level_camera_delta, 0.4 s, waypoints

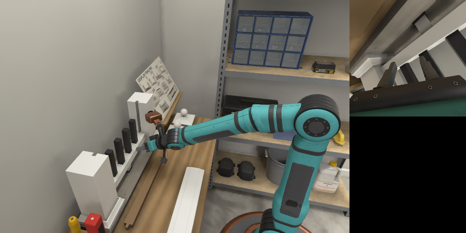R -171 773 907, -76 53 38, -59 -31 -75, 55. Base. Camera 1637, -1 54 84, 100 1 0

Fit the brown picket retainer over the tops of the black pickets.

R508532406457533476500 B500500500
